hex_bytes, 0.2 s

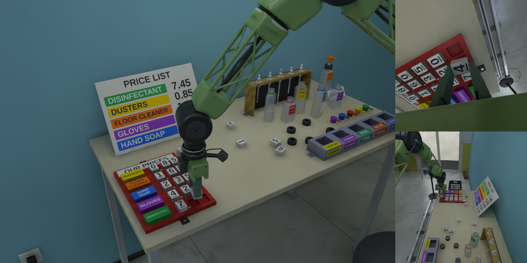R -19 664 737, 0 100 0, 30 0 -95, 32. Base. Camera 1540, -1 52 85, 100 2 0

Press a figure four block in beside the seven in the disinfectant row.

7B38008867FF7FF620FFF800800800
